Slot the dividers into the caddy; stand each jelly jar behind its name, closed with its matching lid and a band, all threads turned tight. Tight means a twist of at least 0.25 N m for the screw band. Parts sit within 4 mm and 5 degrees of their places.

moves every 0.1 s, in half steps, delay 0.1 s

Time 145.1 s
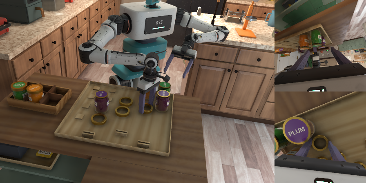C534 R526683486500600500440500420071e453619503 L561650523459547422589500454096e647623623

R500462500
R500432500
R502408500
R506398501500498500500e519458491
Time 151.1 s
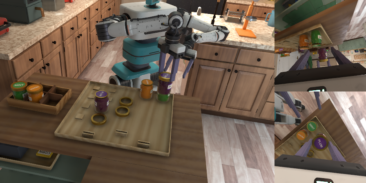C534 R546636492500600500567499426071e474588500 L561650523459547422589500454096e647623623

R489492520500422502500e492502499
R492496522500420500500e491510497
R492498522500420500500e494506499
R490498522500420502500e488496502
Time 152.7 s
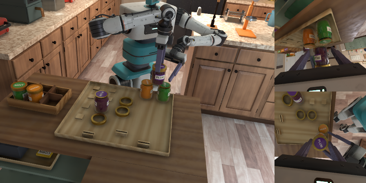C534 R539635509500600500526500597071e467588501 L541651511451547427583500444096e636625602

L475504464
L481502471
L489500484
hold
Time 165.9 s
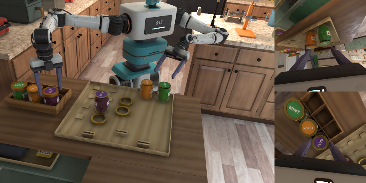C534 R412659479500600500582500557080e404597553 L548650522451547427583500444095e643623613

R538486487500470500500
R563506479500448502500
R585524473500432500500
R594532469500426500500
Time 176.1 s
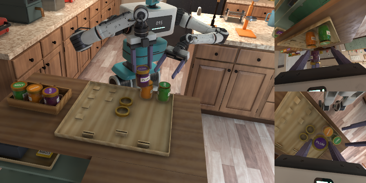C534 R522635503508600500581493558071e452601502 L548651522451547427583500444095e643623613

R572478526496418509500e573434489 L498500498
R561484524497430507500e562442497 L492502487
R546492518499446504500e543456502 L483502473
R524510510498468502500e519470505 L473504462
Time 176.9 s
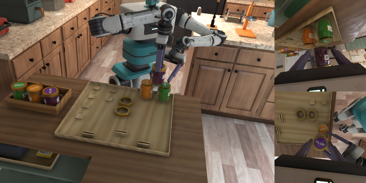C534 R539635509500600500526500596071e466586502 L540652510451548427583500444095e635624600

L483502475
L489500486
hold
hold
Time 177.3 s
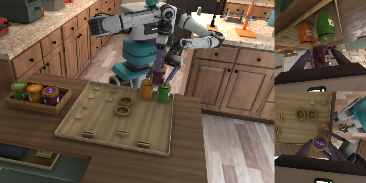C534 R539635509500600500527500596071e466586502 L536652505451547427583500444095e632625596

hold
hold
L500500500500500500468
hold
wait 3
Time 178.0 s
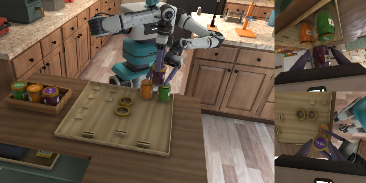C534 R539635509500600500527500596071e466586501 L536652505451547427583500444085e632625596

hold
L500500502
R500498500500514500500
R500498500500532500500
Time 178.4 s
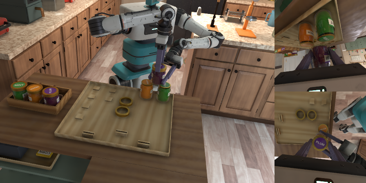C534 R539635509500600500528500596071e466586502 L536652505451547427583500444068e632625596

R500496500498556500500
R500496500498578500500
R500498500500588500500e497486505
R500498498500592500500
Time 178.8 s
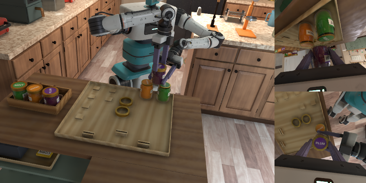C534 R539635509500600500570500572071e466584502 L537652505451547427583500444068e632625596

R500496498500592500500
R500496498500592500500
R500496498498586500500e497484507
R500498498498578500500
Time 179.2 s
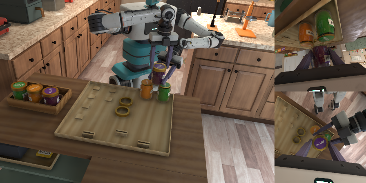C534 R539635509500600501600500509071e465582503 L536652505451548427583500444068e632625596

R500496498498564500500
R500496500500552500500
R498496500500540500500
R500498500500528500500
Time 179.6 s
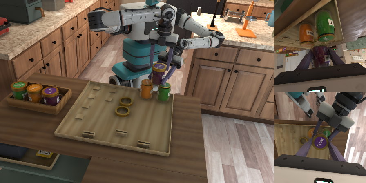C534 R539635509500600500594500467072e465581504 L536652505449547428582500442068e632624597

hold
hold
R500498500500504500500
hold
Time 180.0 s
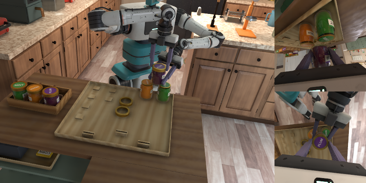C534 R539635509500600500592500460071e465580504 L536652505450547428582500443068e632624597

L500496498
hold
hold
R500500502
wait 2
L502496500500496500504
hold
R500500502500512500500
R500500500500528500500e496492503 L500498498
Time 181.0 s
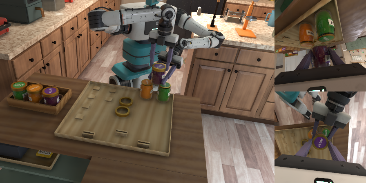C534 R539635509500600500591500459071e465580504 L536652505450547428582500443068e632624597

R498500500500546500500
R498500498500566500500
R500500498500574498500
R502500500500564500500e497488505
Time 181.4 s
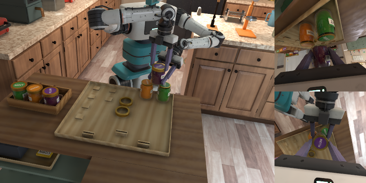C534 R539635509500600500570500429072e464579504 L536652505449547428582500442067e632624597

R500500500500550500500
R500498500500534500500
R500500500500518500500
hold
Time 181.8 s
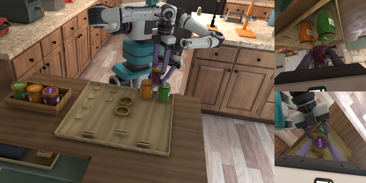C534 R539635509500600500546500411071e465577505 L536652505449547428582500442067e632624596

R500500500
hold
hold
L504498501498496500528
hold
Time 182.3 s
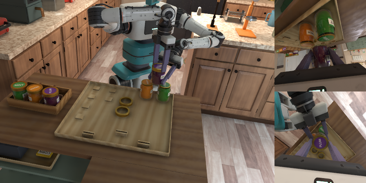C534 R539635509500600500545500411071e465577505 L536652505449547428582500442067e632624597

R500500500500506500500 L504498501500494500500
hold
R500496500
R500496500500498500500
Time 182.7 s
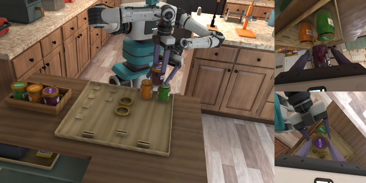C534 R539636509500600500542500409071e464577505 L537651505450547427583500444095e632625597

hold
hold
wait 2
L500502502
hold
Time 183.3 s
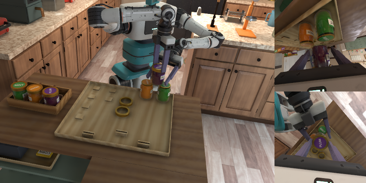C534 R539635509500600500543500410071e464577505 L537652505451547427583500444095e632625597

hold
R500496502500498500500
hold
L500500500
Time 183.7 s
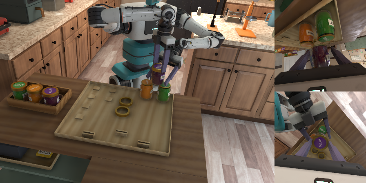C534 R539635509500600500544500410071e465577505 L537652505451547427583500444095e632625597

L500500502
L511498516
R498496500 L525498536
R494488501500498498500 L540496554
R482482499499494496500 L554494563500498500500
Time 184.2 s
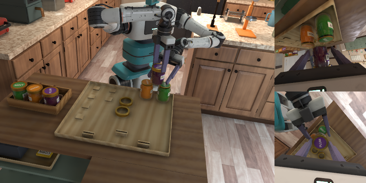C534 R539635509500600500544500410071e464577505 L541652511451547427583500444095e638625604

R449490497498480488500 L574494560500490500500e549490583
R414502495499464482500 L594494548500484500500
R387510494497454482500 L605494530500478500500
R377514496492448487500 L607496517500474500500
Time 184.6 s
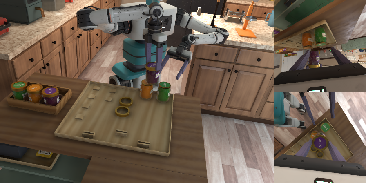C534 R525634508511599500561493421071e440588510 L559650523458547422588500452095e648624624

R380514497489446494500 L585498511500480500500
R384512496488446500500 L554498507500488500500
R387512496489446506500 L525500502
R391512495490446510500
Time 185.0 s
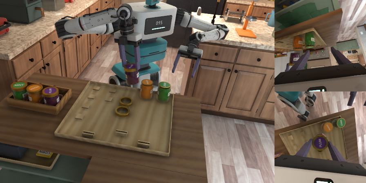C534 R498638507516599496587484453071e418604525 L575650525468547418593500464095e650623633

R391512495490446512500 L502500500
R393512495490446512500e464554559 L502500500500498500500
R404510495494450511500e466538559
R416508495496456511500e468508561
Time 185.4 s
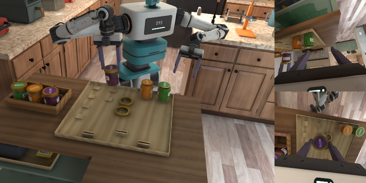C534 R474641507511599494599489494071e409615540 L575650525469547417594500465095e650623633

R413508493496458511500e469494566
R403510491496452511500e471494574
R397512492498448511500e476496571
R401510491502450510500e479480567
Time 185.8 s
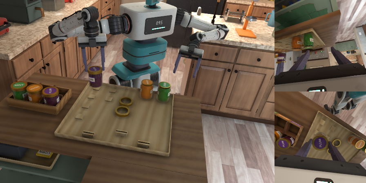C534 R454644505506600495596496529071e403614556 L575650525469547417594500465095e650623633

R415508491504456509500e484468556
R442504492501470508500e492468534
R466500494501482504500e495478519
R487498496
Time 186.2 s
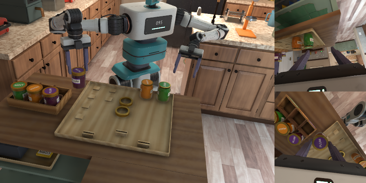C534 R438646504501600497584500555071e401608565 L575650525469547417594500465095e650623633

hold
hold
hold
R500498500
R494498499
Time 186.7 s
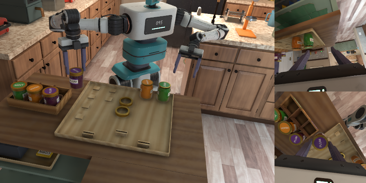C534 R437646504501600498583500556071e401608565 L575650525469547417594500465095e650623633

R477496494e498484511 Le500502500
R454496490502500502500e498468521
R426498485e501450526
R415498481502500502500e502446524
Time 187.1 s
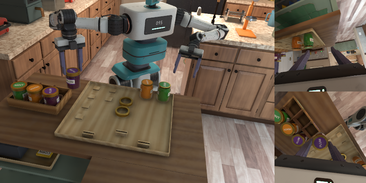C534 R429646502501600499582500557071e400601569 L575650525469547417594500465095e650623633

R428498484e504454513
R451506488e504470509
R477520494
R496532499
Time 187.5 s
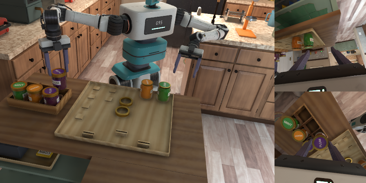C534 R415648499501600500582500557071e401595572 L575650525469547417594500465095e650623633

R502534500
R502532502
R500532502
R500530500
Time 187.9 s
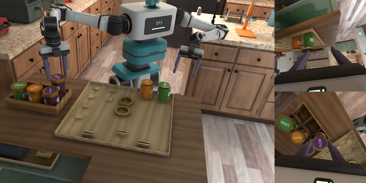C534 R415656499500600500582500557071e401596573 L575650525469547417594500465095e650623633

R500522500
R500514502
R500506502
R500502502
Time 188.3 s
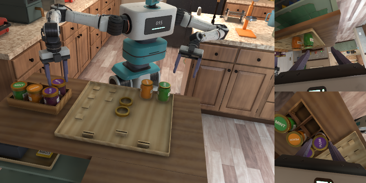C534 R415662499500600500582500557071e401596573 L575650525469547417594500465095e650623633

R502500500
hold
hold
R502496500
R502494500
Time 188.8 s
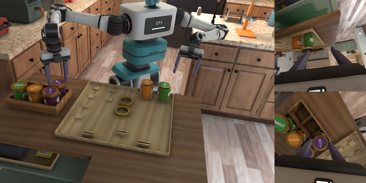C534 R415662499500600500582500557071e401596573 L575650525469547417594500465095e650623633

hold
hold
R500500502
R500502502
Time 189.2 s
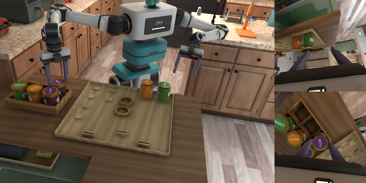C534 R415661499500600500582500557071e401596573 L575650525469547417594500465095e650623633

hold
hold
R502500500500500500510
R502500500500500500509
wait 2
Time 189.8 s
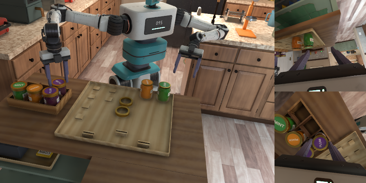C534 R415662499500600500583500556071e401596573 L575650525469547417594500465095e650623633

R500498500
hold
hold
hold
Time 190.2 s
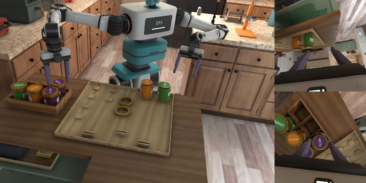C534 R415661499500600500582500557080e401596573 L575650525469547417594500465095e650623633

R500482500
R506464501500496500505
R529472501500478500500
R555490498502458502500
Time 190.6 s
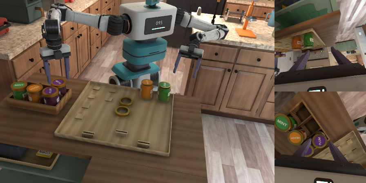C534 R418656499500600499578500563080e401596572 L575650525469547417594500465095e650623633

R583508497502438502500
R604522500500424500500e501518461
R612526500500418498500
R614526500500416498500
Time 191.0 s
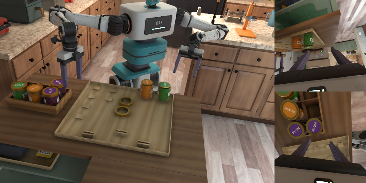C534 R439660499500600500534500594085e402598563 L575650525469547417594500465095e650623633

R614528500500416500500
R612528500500418500500
R611526498500418498500
R612526500502416498500
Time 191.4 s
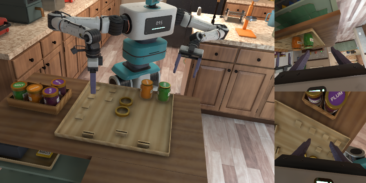C534 R465666498499600500469500595085e406601545 L575650525469547417594500465095e650623633

R612526500500416498500
R612528500500418498500
R608526499500422498500
R597522499500428498500
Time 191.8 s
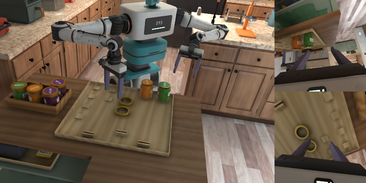C534 R490672498500600500418500558085e419608524 L575650525469547417594500465095e650623633

R571516499500446500500
R545510500500468500500e535508467
R520506500500486498500
hold
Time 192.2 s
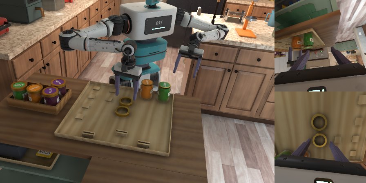C534 R501675498499600500405499532085e428611516 L575650525469547417594500465095e650623633

R500500500500500498500
hold
R500502500
R498520498
